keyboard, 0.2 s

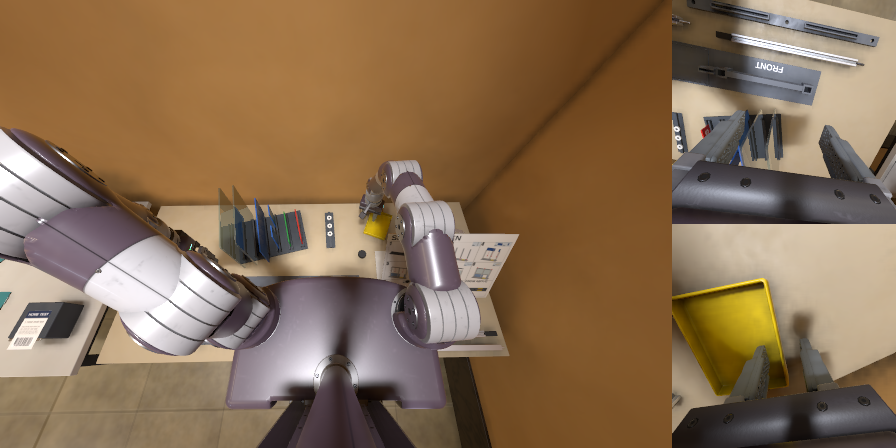R 152 894 516, 0 100 0, -93 0 37, 40. L -393 605 196, 1 100 -4, -100 1 -2, 94. Base. Head 0 62. Camera 1655, 0 88 47, 100 0 0

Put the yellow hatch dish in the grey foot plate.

-
